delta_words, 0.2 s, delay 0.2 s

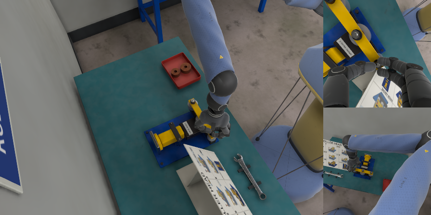R 127 1064 494, 0 100 0, 97 0 -22, 2, tips 0 -14 159, 15 10 161, -15 10 161. Base. Camera 1182, -7 86 51, 100 8 0

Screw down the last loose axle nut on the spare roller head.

R right 1 away 2 cw 42 close 2t500510494i500489493m500489493 B500500500
